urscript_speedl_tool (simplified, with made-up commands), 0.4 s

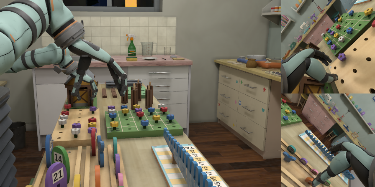R -90 136 624, 0 100 0, 99 0 15, 81, tips 13 -10 103, 18 89 104, 3 90 105. L -218 279 1159, 0 100 0, -98 1 -18, 36, tips 12 -15 105, 20 -63 106, 6 -64 105. Base. Camera 334, 0 22 98, 100 0 0

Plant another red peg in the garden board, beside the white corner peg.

right: speedl(in_tool([0.001, 0.000, 0.000, 0.00, 0.00, 0.00]), a=5)
right: rq_move(0)
right: set_thumb([0.000, 0.000, 0.000])
right: set_index([0.000, 0.000, 0.000])
right: set_middle([0.000, 0.000, 0.000])
left: speedl(in_tool([-0.026, 0.165, 0.041, 0.01, -0.02, 0.07]), a=5)
left: rq_move(143)
left: set_thumb([0.000, 0.000, 0.000])
left: set_index([0.000, 0.000, 0.000])
left: set_middle([0.000, 0.000, 0.000])
set_base([0.000, 0.000, 0.000])
